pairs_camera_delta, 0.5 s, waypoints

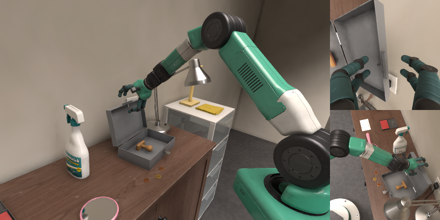R -178 -37 949, -70 50 52, -53 -84 9, 74, tips 18 -45 146, 18 45 147, -18 45 146, -18 -45 146. Camera 534, 10 -93 -34

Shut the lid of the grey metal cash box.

position x=-10 y=-2 z=+4 rotation rx=+2.7 ry=-1.4 rz=-1.1 grip=+1 thumb thumb_x=+0 thumb_y=+0 thumb_z=+0 index index_x=+0 index_y=+0 index_z=+0 middle middle_x=+0 middle_y=+0 middle_z=+0 ring ring_x=+0 ring_y=+0 ring_z=+0
